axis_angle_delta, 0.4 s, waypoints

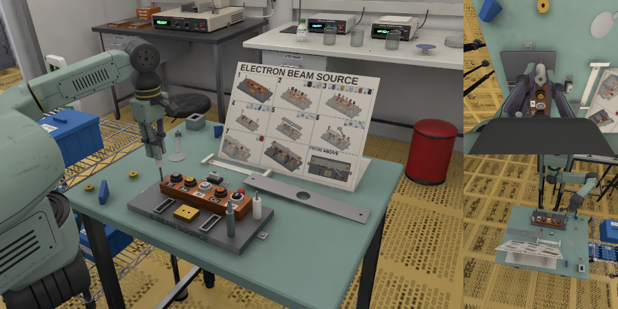R 669 178 126, 0 0 -100, 100 -1 0, 18. Base. Camera 40 -482 595, 72 49 -49, 54 -84 -5

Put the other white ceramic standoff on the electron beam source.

position: 0.0 0.0 -2.7; gripper: 1.5
base: 0.0 0.0 0.0
